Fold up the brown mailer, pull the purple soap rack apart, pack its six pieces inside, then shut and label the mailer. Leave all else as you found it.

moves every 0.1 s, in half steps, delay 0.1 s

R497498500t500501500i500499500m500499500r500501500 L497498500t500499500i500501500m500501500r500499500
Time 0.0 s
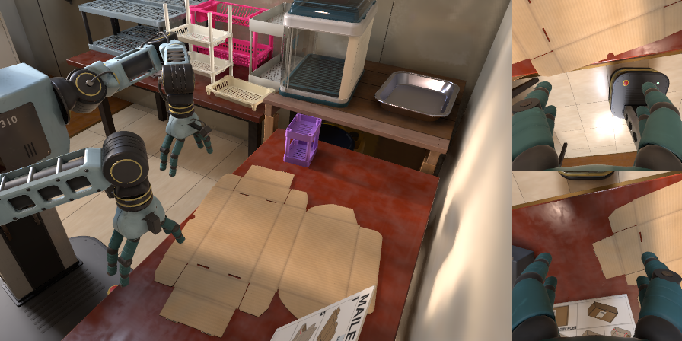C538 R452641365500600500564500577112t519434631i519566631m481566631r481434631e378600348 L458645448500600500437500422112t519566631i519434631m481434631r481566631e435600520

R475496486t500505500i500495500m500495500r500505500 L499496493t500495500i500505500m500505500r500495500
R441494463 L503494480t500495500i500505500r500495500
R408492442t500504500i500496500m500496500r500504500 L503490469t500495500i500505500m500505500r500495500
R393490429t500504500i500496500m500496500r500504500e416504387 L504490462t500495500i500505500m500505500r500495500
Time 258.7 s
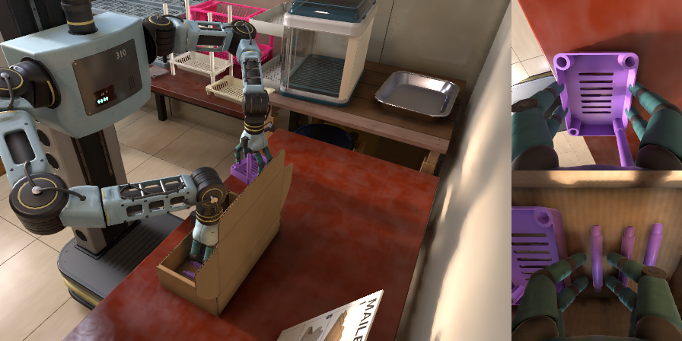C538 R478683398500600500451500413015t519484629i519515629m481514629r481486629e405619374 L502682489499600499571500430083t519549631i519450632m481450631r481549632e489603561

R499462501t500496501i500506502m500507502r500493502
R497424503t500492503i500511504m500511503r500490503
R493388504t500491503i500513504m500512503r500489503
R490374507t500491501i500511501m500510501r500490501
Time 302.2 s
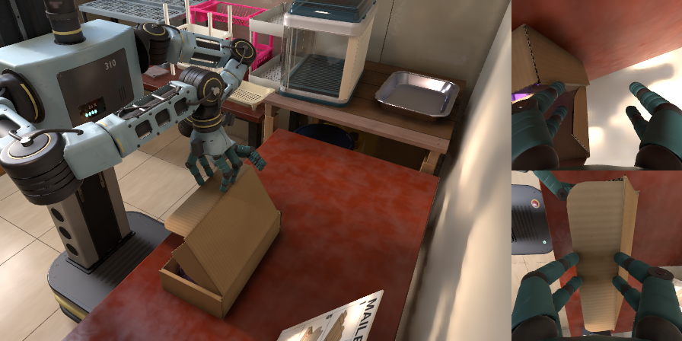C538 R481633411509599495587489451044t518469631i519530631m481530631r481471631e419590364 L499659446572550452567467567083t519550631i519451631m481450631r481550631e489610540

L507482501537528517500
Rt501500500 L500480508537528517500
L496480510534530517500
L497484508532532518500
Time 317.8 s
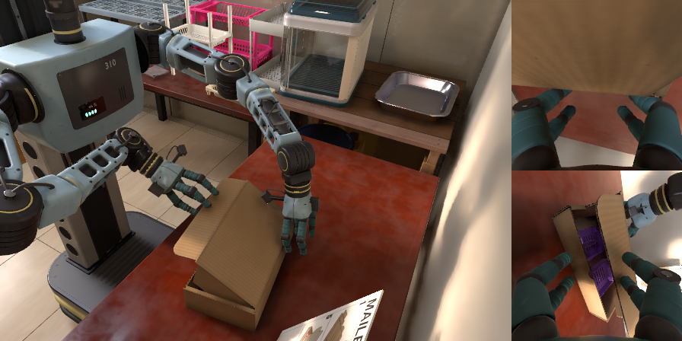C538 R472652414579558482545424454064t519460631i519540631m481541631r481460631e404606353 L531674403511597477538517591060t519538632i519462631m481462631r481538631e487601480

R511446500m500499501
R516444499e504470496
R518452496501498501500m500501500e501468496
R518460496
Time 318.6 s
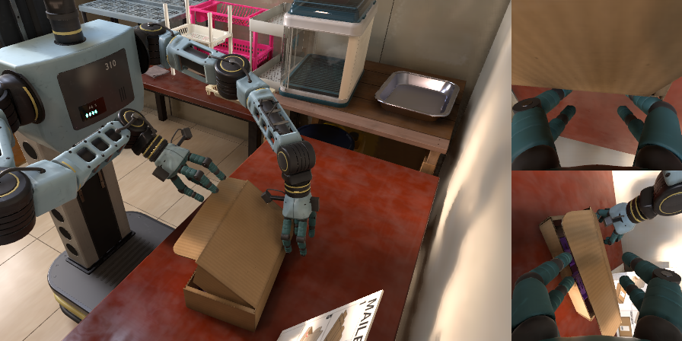C538 R476640413579559483546424454064t519460631i519540631m481540632r481460631e404600352 L531674403512597477538517591059t519538632i519462631m481462631r481538631e487602480

hold
R504500499
R510502499
R514502497
R514502497
R510500499
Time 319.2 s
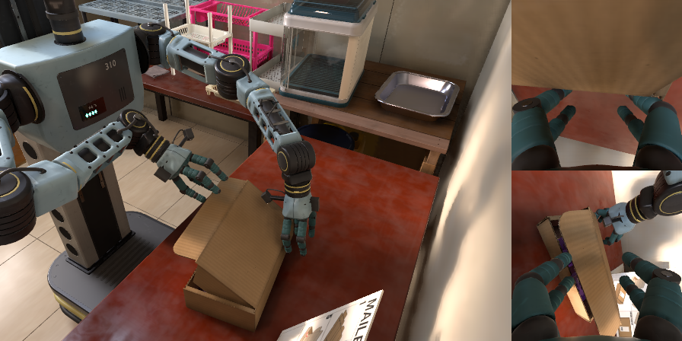C538 R478641413579559483546424454064t519460631i519540631m481540632r481460631e404600353 L531674403512597477538517591059t519538632i519462631m481462631r481538631e487602480

R504500499
R504508499 Lt500501499
R508518497
R511530497
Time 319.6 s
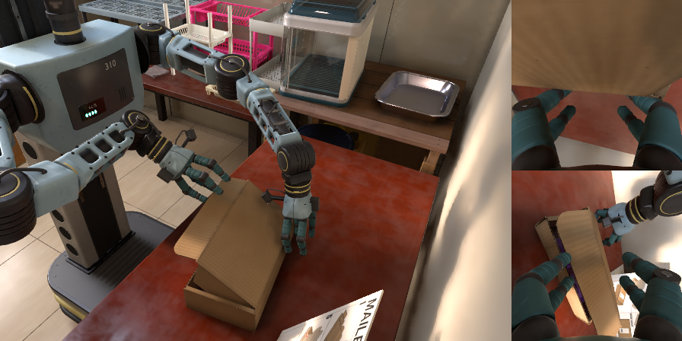C538 R479641412579559483547424454065t519460631i519540631m481540632r481460631e404600353 L531674403511597477538517591059t519537631i519462631m481462631r481538631e487602480

R513534496499502499500 Li500500501
R516538496497502497500t500501500
R517538494e507514507
R521536493499502496500
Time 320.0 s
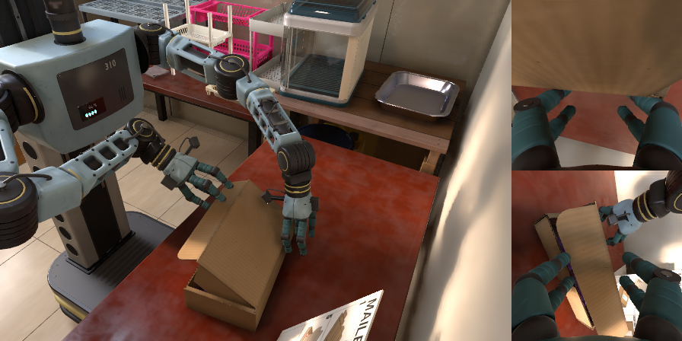C538 R481646412579559483546424454065t519459631i519540631m481540632r481460631e405603353 L531674403511597477538517591060t519538631i519462631m481462631r481538631e487602480

R523534492499502496500
R525532489499502496500t500501500
R530528487499502496500 Lt500501501
R534524489499502496500
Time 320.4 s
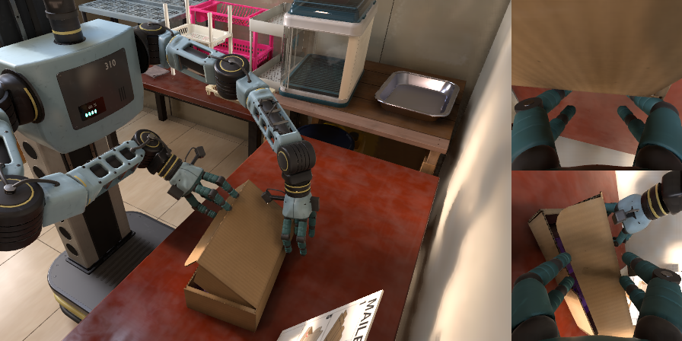C538 R485652410580557482544423455066t519459631i519540631m481542631r481460631e406606354 L532674403512597477538517591060t519538631i519462632m481462631r481538631e487602480

R535522487499502496500i500498500r500502500
R525514492t500508500i500490500m500489500r500510500 Lt500499500i500499499
Rt500513499i500482498m500481498r500519498
Rt500513499i500483497m500481498r500518498
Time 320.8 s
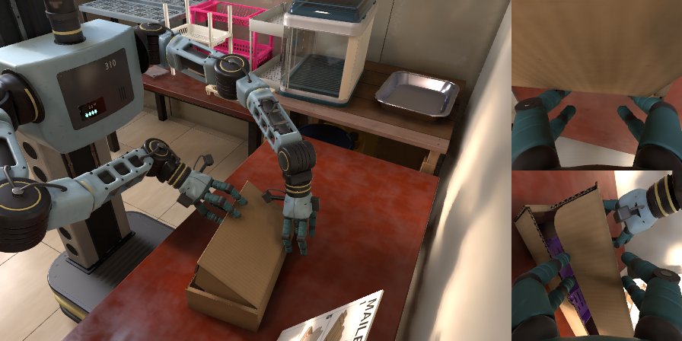C538 R490656408581556481543422455063t519459631i519538631m481542631r481462631e407607355 L532674403511597477538517591060t519539632i519462631m481462631r481538631e487601480

Rt500506500i500494499m500487499r500508499
Rt500506500i500496499m500488499r500507499
Rt500504500i500499500m500491499r500505500
R501502501496498507500t500507499i500495499m500487498r500509498
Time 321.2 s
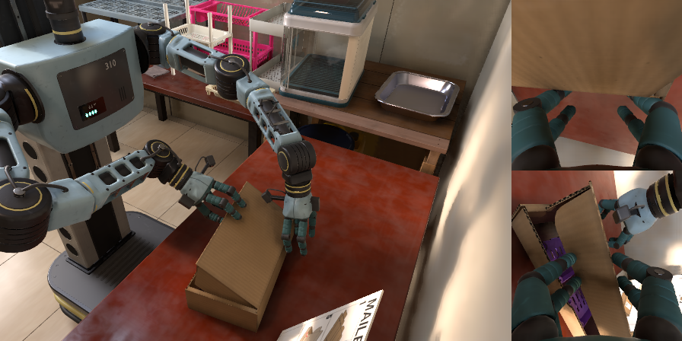C538 R490656408581555481543422455044t519467631i519526630m481536631r481470630e407607355 L532674403511597477538517591060t519538631i519462631m481462631r481538631e487601480

R503504503490492518500t500508499i500493499m500485498r500510498e516474504 Li500498500
R506506503486486531500t500504500i500498500m500490499r500505499
R506508503484484538500t500501500i500501500m500494499r500501500
R506510503486486542500t500499500i500504501m500499500r500498501 Lt500499499
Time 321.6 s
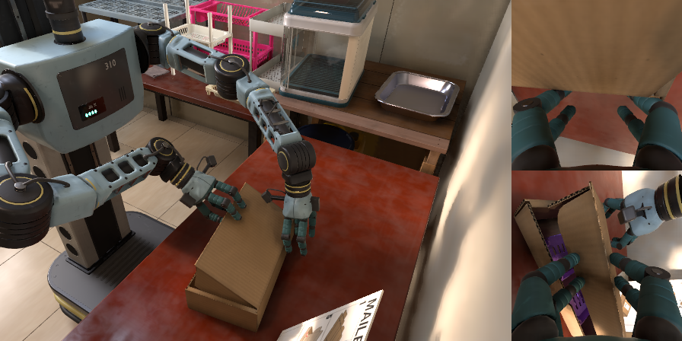C538 R490656408577561481551424460036t519471630i519523630m481531631r481475630e409604356 L532674403511597477538517591060t519538631i519462631m481462631r481538631e487601480

R506514503486490545500t500498501i500504501m500501501r500498501
R501514501491494545500t500497501i500504501m500503501r500498501
R496514501497496545500i500503500m500504500r500498500
R489510500506498545500t500498500i500502500m500501500 Lt500501500
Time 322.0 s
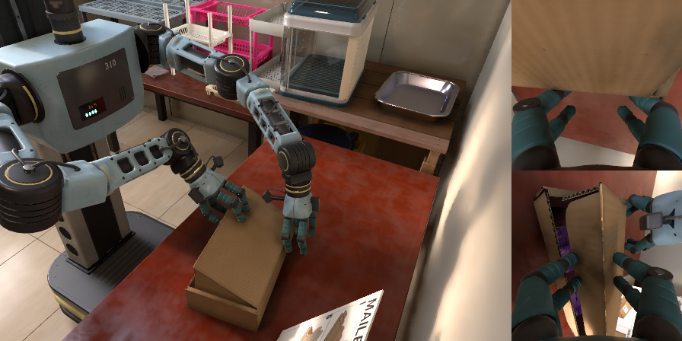C538 R491659409558579480573438470046t519468631i519530631m481532631r481470631e415598360 L532674403511597477538517591058t519537630i519462631m481462631r481538631e487601480

R484510499511498545500m500501500
R480510497515500547500t500503499i500492499m500494499r500508499e508494509 Li500498501
R477514497518500547500t500505499m500492499r500508499e508498509 Lt500501501
R475520500518500544500e508504509
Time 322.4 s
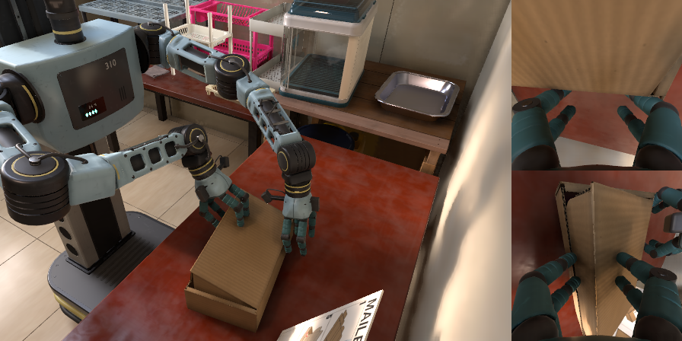C538 R488661408540591485585457468049t519467631i519532631m481534631r481470631e416598361 L531674403511597477538517591060t519538630i519461631m481462631r481538631e487601480

R476526504515500538500t500499501i500502501m500500501r500495501e511508511 Li500501500
R482520504t500498501m500502501r500494501e510508510
R489512503504500513500i500504501m500502501e507504507
Rr500498500e503504503 Li500501500
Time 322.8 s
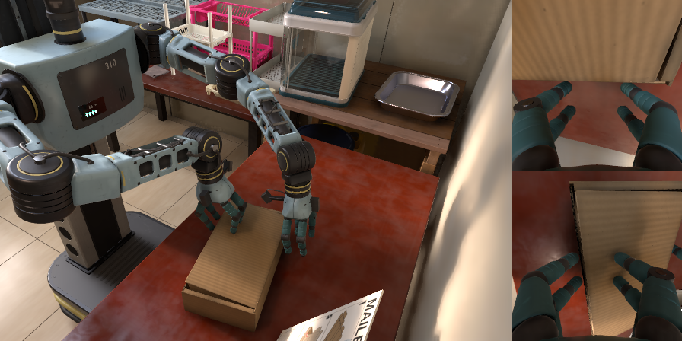C538 R484665409519598493592480465046t519469631i519531631m481532631r481470631e417598363 L531674403511597477538517591062t519538631i519461632m481462631r481538631e487601480

hold
Rm500498500
R500500500500500500500i500499500
Rm500497500
hold
Ri500499500m500497499
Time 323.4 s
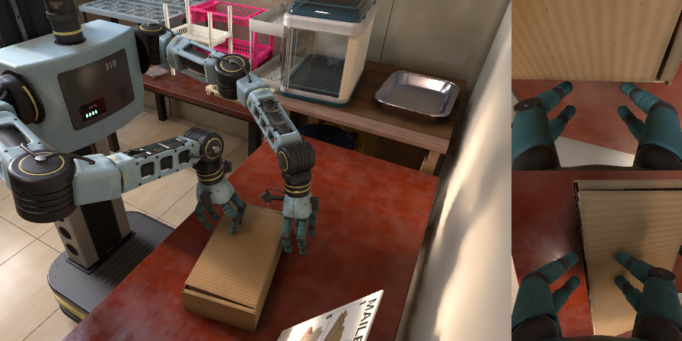C538 R484665409517598493592482465048t519469631i519532631m481532631r481468631e418598363 L531674403511597477538517591061t519538631i519461631m481462631r481538631e487602480

hold
R496500501i500499500m500497499
R496504501503500503500 L497498503
R493508501503500506500m500498500
R493518501i500498499
R492524503501500507500 L497498503
Ri500497499
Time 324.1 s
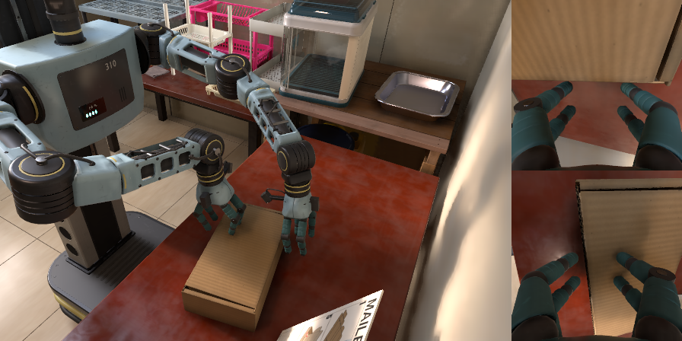C538 R483666409515599495592484465048t519469631i519533631m481532631r481468631e418599363 L531674403512597477538517591061t519538631i519461631m481462631r481538631e487601480

R496510501i500498500
hold
hold
R499476501 L500464503
R496448499500500500500t500505500i500494500m500494500r500505500 L501430507t500494500i500506500m500505500r500495500
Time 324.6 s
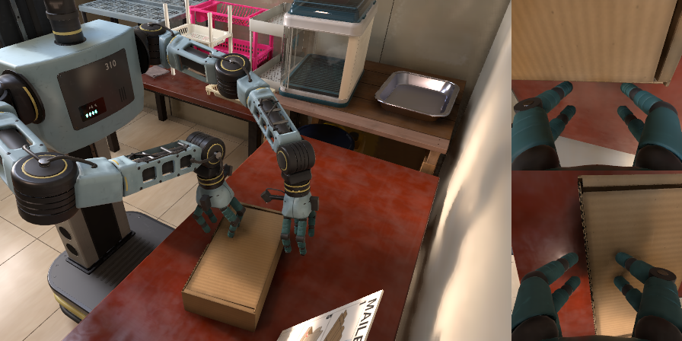C538 R483668409514599495592485465047t519469631i519532631m481532631r481468631e418600363 L531674404512597477538517591061t519538631i519461631m481462631r481538631e487601480

R490428487499500493500i500495500 L499406516500496503500t500490500i500511500
R479426473496498484500r500505500 L491406523500490503500t500495500i500506500m500505500r500495500
R468436453492496475500t500507498i500489498m500489498r500511498e442464450 L476426535501478507500t500495499i500505499m500505500r500495500e520450542
R459442439489494469500t500501500i500499500m500499500r500501500 L464446547503466508500i500503499m500505500r500495500
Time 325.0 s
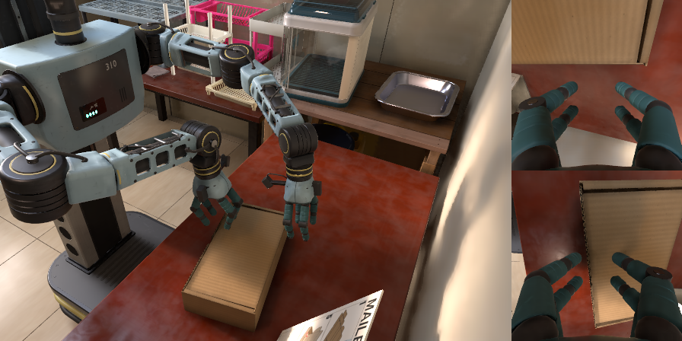C538 R481657406519598494592480466037t519474631i519527631m481526631r481473631e412594358 L531660406512597477535517592046t519531631i519469632m481467631r481533631e491592487

R454448431487494465500r500499500 L455460556504458513500t500497499i500505499
R454452433486494466500 L452466562504456513500t500490498i500517497m500515497r500485497
R466466455490498476500 L452468562504454513500t500497500i500505499m500506499r500494499
L453470558504456513500t500502501i500496501m500499501r500501501
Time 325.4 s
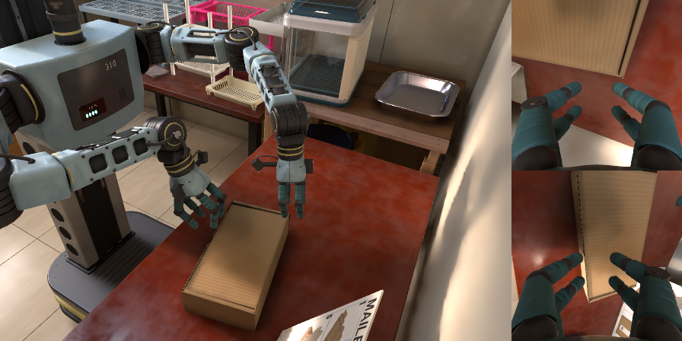C538 R475649396536593489588462470035t519475631i519525631m481525631r481475631e400591350 L525653414511598481515517597034t519526630i519475630m481473631r481527631e494587496

R494494494 L467480541504468510500m500494501
R500498500 L482490524r500505501
Li500498500
L497498503
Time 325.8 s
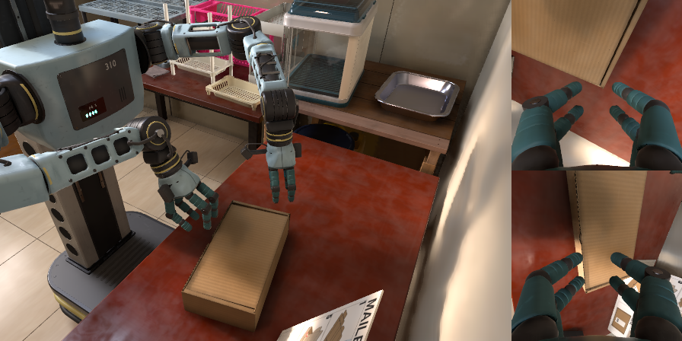C538 R473647393541590487585457471035t519474631i519526631m481526631r481474631e396591348 L519649421510598485495516599039t519527631i519473631m481473631r481527631e495583503

hold
hold
B500500495
B500500481
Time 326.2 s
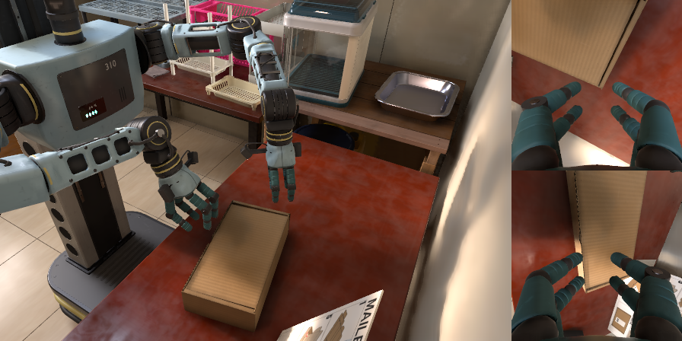C538 R473647393541590487586457471035t519474631i519526631m481526631r481474631e395591348 L519649421509598485494515599039t519528631i519472631m481472631r481528631e495583503

B500500463
B500500448
B500500441
B500500443
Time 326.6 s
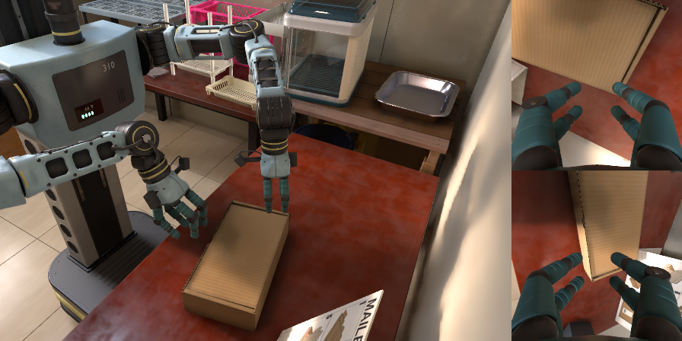C538 R466647385539590483583457463035t519474631i519526631m481526631r481474631e385591347 L514649409507598484503515599039t519528631i519472631m481472631r481528631e497583493

B500500454
B500500473
hold
hold
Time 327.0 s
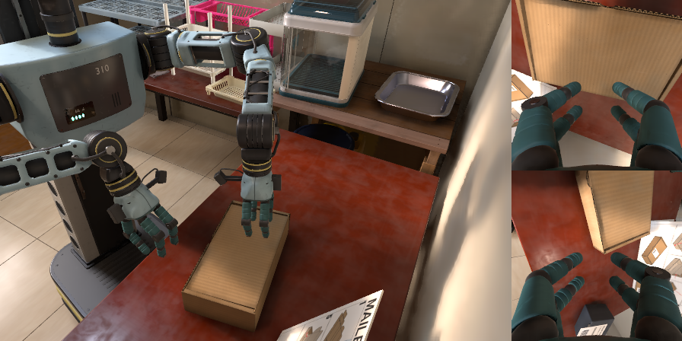C538 R454647375537590478577457453035t519474631i519526631m481526631r481474631e368591348 L505649392506599484516515598039t519528631i519472631m481472631r481528631e499583477

hold
hold
hold
R477500483490512499500t500501500 L500498508500484503500t500495500i500505500m500505500r500495500
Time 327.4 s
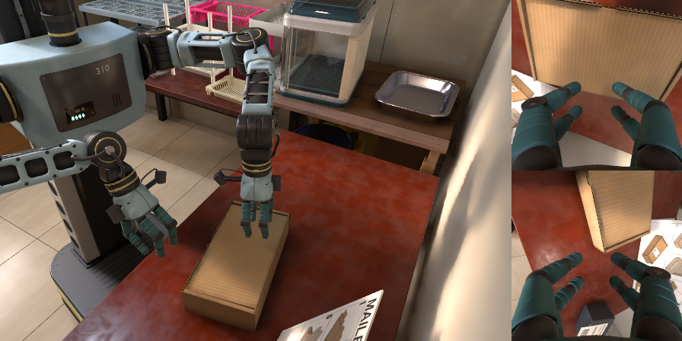C538 R454647375537590478577457453035t519474631i519526631m481526631r481474631e368591348 L505649393505599484516515598039t519528631i519472631m481472631r481528631e499583478

R456502465479524499500t500507498i500491498m500491498r500509498 L501496516503468506500
R439504450472532497500t500502500i500497500m500497500r500503500 L501494521503456508500t500495500r500495500
R432506446469534494500t500508498i500488497m500487497r500512497 L501494521503454508500t500495500i500504500m500504500r500495500
R432508443467534493500t500498501i500502501m500502501r500498501 L503494523503452508500t500495500i500504500m500504500r500495500
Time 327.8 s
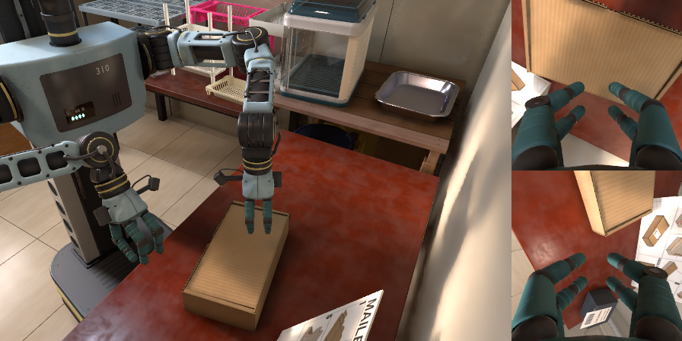C538 R446647368534586461569449448025t519479630i519520630m481520630r481480630e364591347 L505649395505599486495514599028t519521631i519477631m481477631r481523631e500583479

R432508443467534493500e473502498 L503496523503452508500t500495500i500504500m500504500r500495500
R432506443466534491500t500496501 L503496523504452507500t500495500i500504500m500504500r500495500
R434506445466534489500 L503496523504452507500t500495500i500504500m500504500r500495500
R432506446465532487500 L503496523504452507500t500495500i500504500m500504500r500495500
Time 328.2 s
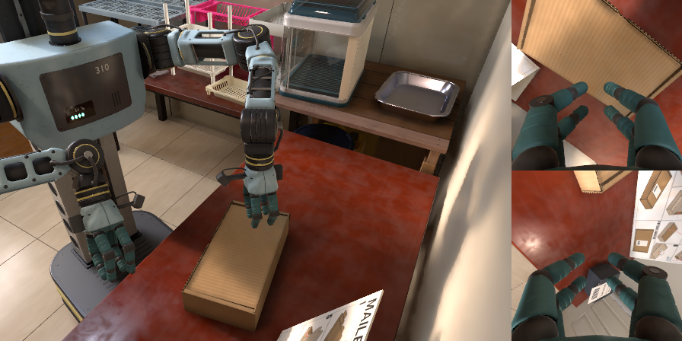C538 R436648359530576443558438447030t519477631i519522631m481522631r481478631e359591347 L506648398504599489470512595018t519516631i519481631m481481631r481517631e500582481

R434510442465530484500 L503494523504452507500t500495500i500504500m500504500r500495500
R438520432469522480500 L503494523504452507500i500504500m500504500r500495500e500492506
R439534419473512473500 L503494523506452506500i500504500m500504500e499490504
R430546409477500466500 L503494523506452506500i500504500m500504500e499490504
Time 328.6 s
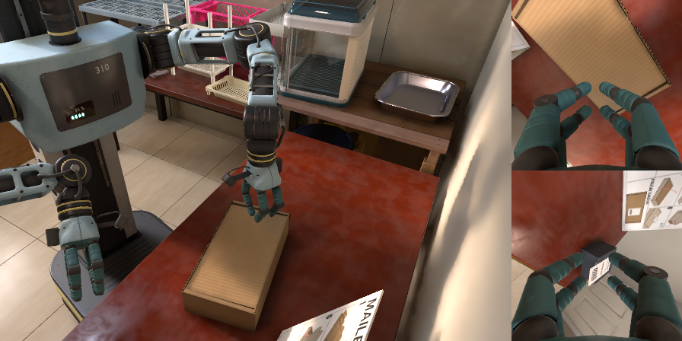C538 R425650348526561425543423452031t519477631i519523631m481523631r481477631e353595347 L507648402503600492445508583008t519510631i519486631m481486631r481512631e501581482

R414550408479490462500 L501496521506452506500t500498499i500502499m500502499r500497499
R396540420482486459500 L503494523504452504500t500494498i500508497m500508497r500490496
R388530436482484462500 L503496523504452504500t500498499i500502499m500502499r500497498
R421532452487486473500 L504496524506452503500t500496498i500507497m500507497r500493497
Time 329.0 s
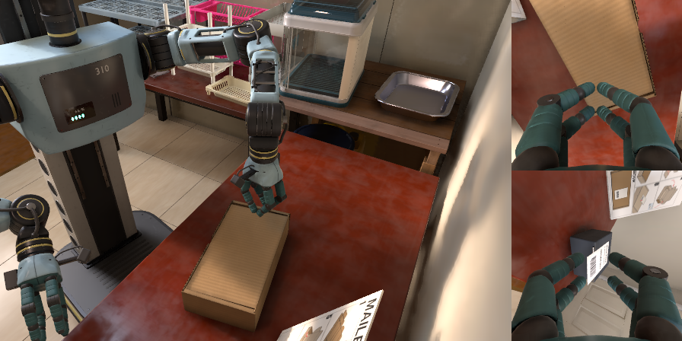C538 R412658333541545421526411463031t519477631i519523631m481523631r481477631e328599353 L507647406501600495424504564000t519507630i519491629m481491629r481506629e501580484

R466540460 L504496524506452503500t500504501i500498502m500499502r500504502
R499536473 L506496523506452503500i500498502
L504498521506454503500r500504502
L501498516504468501500t500501501e499490504
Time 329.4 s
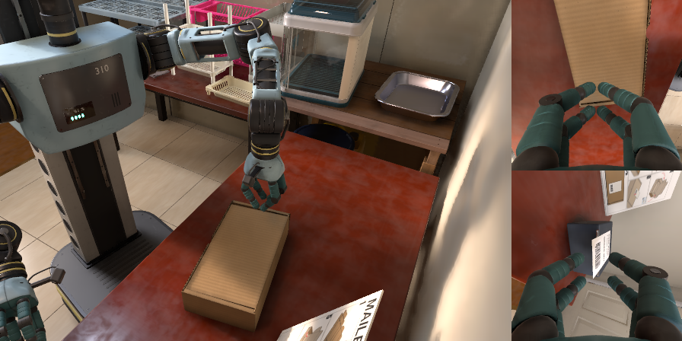C538 R406663326549538421519407468031t519477631i519523631m481523631r481477631e316599360 L508646409500600499409501540003t519510630i519490631m481491631r481508631e501580485

L499496510
R499498501
hold
hold
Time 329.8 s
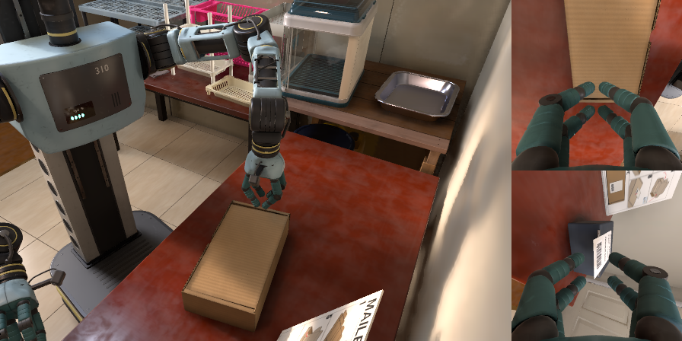C538 R406664326549538421520407468031t519477631i519523631m481523631r481477631e317599359 L508646411500600500405500530004t519510631i519490631m481490631r481510631e501578486

hold
R511508477t500502499i500497499m500497499r500503499
R524518456t500508498i500488497m500488497r500512497
R530522448t500502499i500496499m500496499r500504499
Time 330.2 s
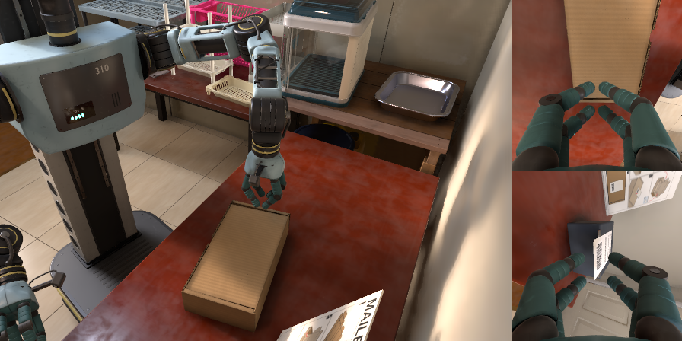C538 R407665323549538421519407468024t519480630i519520630m481520630r481480630e319599358 L508646411500600500405500531004t519510631i519490631m481490631r481510631e501578486

R526518458t500508498i500487496m500487496r500513496
R516510476t500501500i500499500m500498500r500502500
Rt500507499i500489497m500489497r500511497
R501500499t500497502i500507503m500507503r500493503
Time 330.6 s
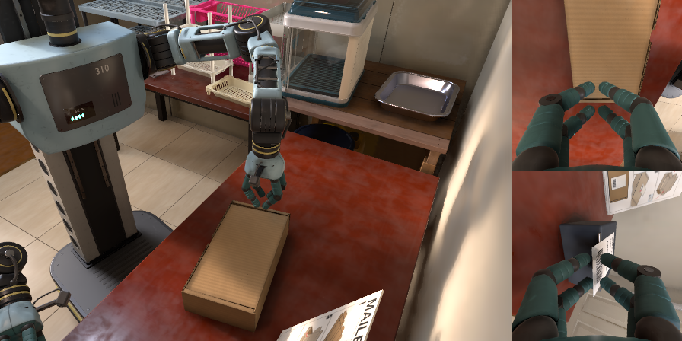C538 R411668317549538421519407468012t519484629i519512628m481512628r481488628e323600356 L508646411500600500405500531004t519510631i519490631m481490631r481510631e501578486

Rt500501502i500502503m500501503r500499503
Rt500501502i500501503m500501503r500499503
Rt500504500
Rt500505500i500496500m500495500r500504500
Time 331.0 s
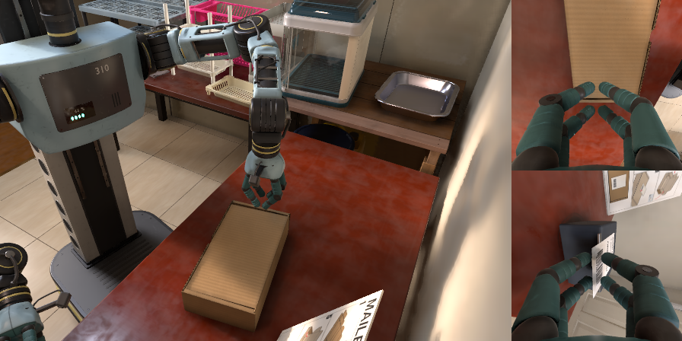C538 R411668317549538421520407468010t519486631i519513631m481512631r481488631e324600355 L508646411500600500405500531004t519510631i519490631m481490631r481510631e501578486

Rt500505500i500495500m500495500r500505500
Rt500505500i500495500m500495500r500505500
Rt500505500i500495500m500495500r500505500
Ri500497500m500499500r500502500
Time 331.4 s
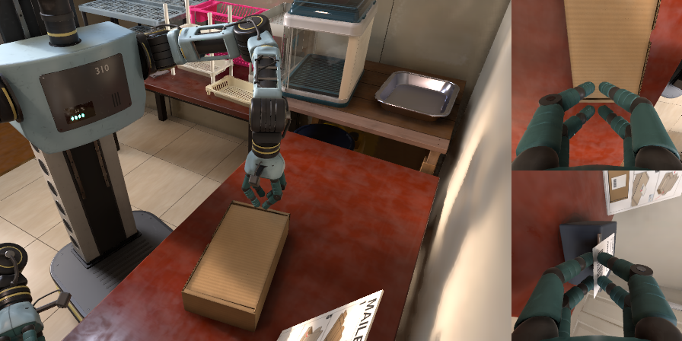C538 R411668317549538421520407468000t519492631i519508631m481508632r481492631e324600355 L508646411500600500405500531004t519510631i519490631m481490631r481510631e501578486

Rt500506497i500490495m500489495r500511495
Rt500513493i500480488m500479488r500520488
Rt500517489i500473482m500472481r500527482
Rt500516490i500474483m500473482r500526483
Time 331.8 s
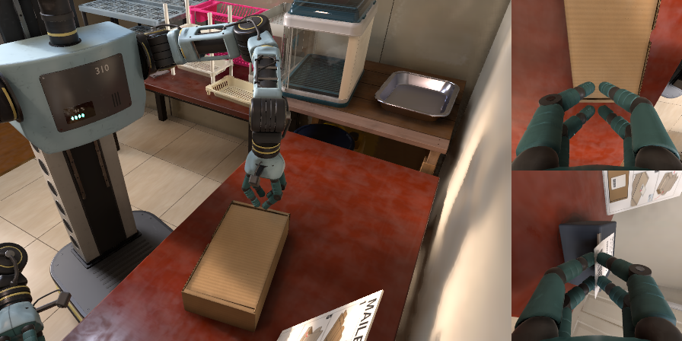C538 R411667317549537421519407468000t519494630i519506630m481506631r481494630e324600355 L508646411500600500405500531004t519510631i519490631m481490631r481510631e501578486

Rt500515491i500475484m500474483r500525484
hold
Ri500476485
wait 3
R499486504
R500470503
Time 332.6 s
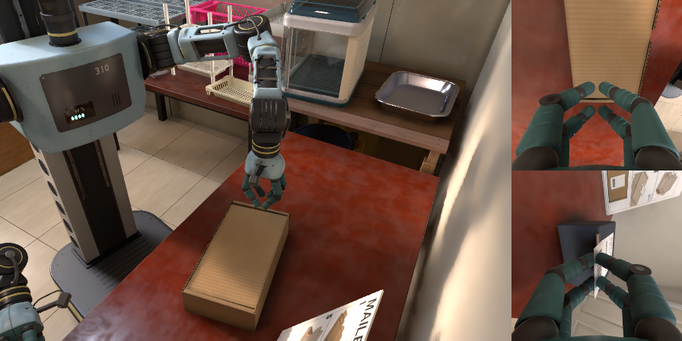C538 R411667317549537421519407468000t519495629i519506630m481506630r481495630e324600355 L508646411500600500405500531004t519510631i519490631m481490631r481510631e501578486

R507444501
R514422500
R527398496
R538390493500498500500
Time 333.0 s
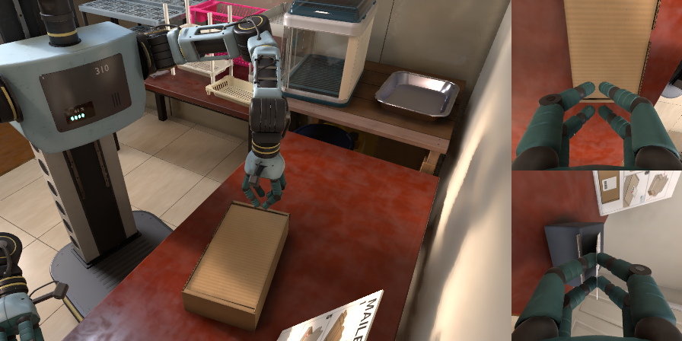C538 R412658317548538421520407468000t519495629i519506630m481506630r481495630e320598357 L508646411500600500405500531004t519510631i519490631m481490631r481510631e501578486

R548404509503490503500
R555432530506478506500
R558462553508468509500
R562482565508460509500
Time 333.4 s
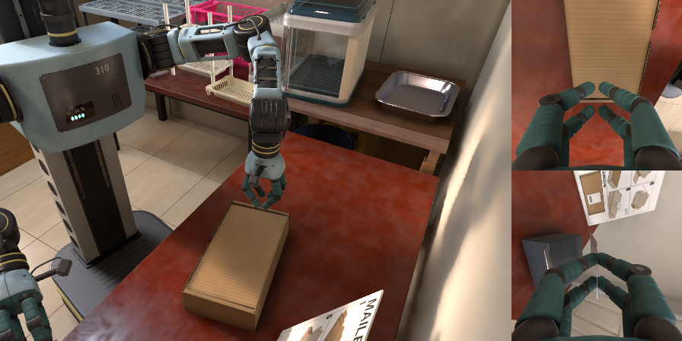C538 R420644318553541426524409467000t519495629i519506630m481506630r481495630e319596358 L508646411500600500405500531004t519510631i519490631m481490631r481510631e501578486

R563494572508456509500
R565496574506454506500
R563498575504452504500
R563498575503452500500
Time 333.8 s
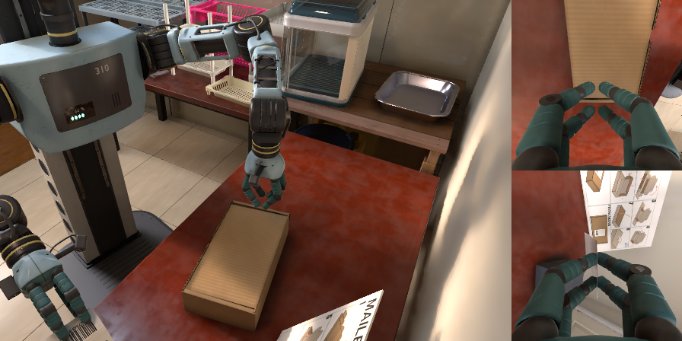C538 R432642330567546442536411471000t519495629i519506630m481506630r481495630e321595357 L508646411500600500405500531004t519510631i519490631m481490631r481510631e501578486

R563500575501452499500
R566500575500454494500 L503500500
R569500578499460493500t500513493 L513504487
R575500584499468493500e567498471 L524508473500502500500
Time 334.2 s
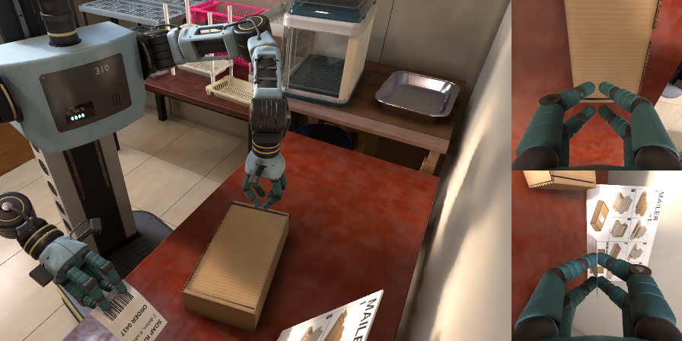C538 R443642343580546462542411481000t519495629i519506630m481506630r481495630e325596354 L508646410500600500405500531004t519510631i519490631m481490631r481510631e501578486

R580500592499480496500e595504468 L523508475
R586500598e616506466
R589500604e634514474
R587498605e641512483
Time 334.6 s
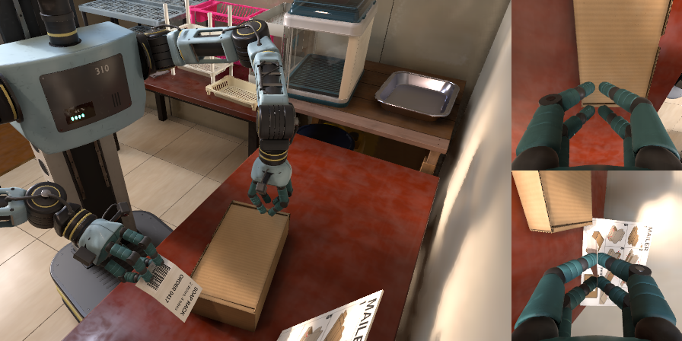C538 R457642358585544471542410486000t519495629i519506630m481506630r481495630e339596349 L512647407500600501405500532004t519510631i519490631m481490631r481510631e500580481

R580500595e633512495
R573502582
R565506571
R561508564
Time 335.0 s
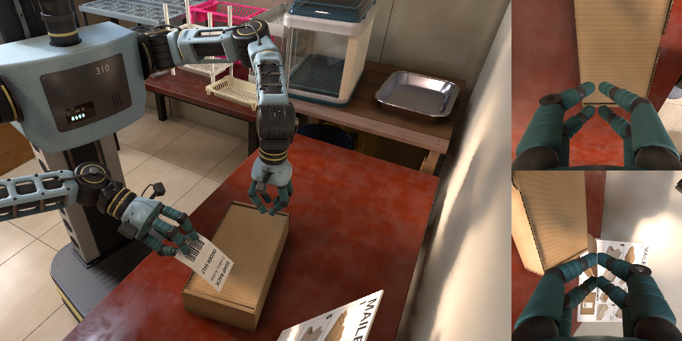C538 R472643375585544471542410486000t519495629i519506630m481506630r481495630e365599348 L512647407500600500405500532004t519510631i519490631m481490631r481510631e500580482

R558508561e589514521
R559508560e583514524
R559506560e583510530
R556506557
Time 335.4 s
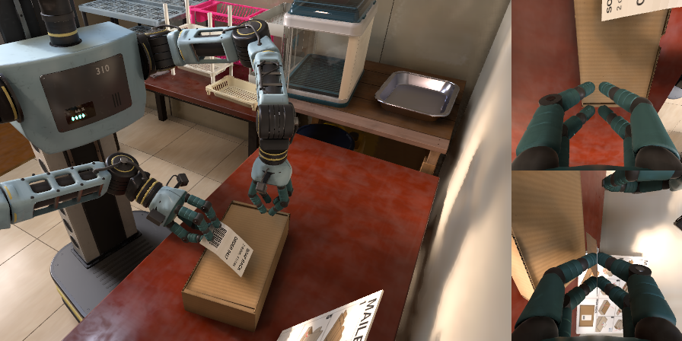C538 R481645384585544471542410486000t519495629i519506630m481506630r481495630e376601350 L512647407500600500405500532004t519510631i519490631m481490631r481510631e500580482

R538504541
hold
hold
hold
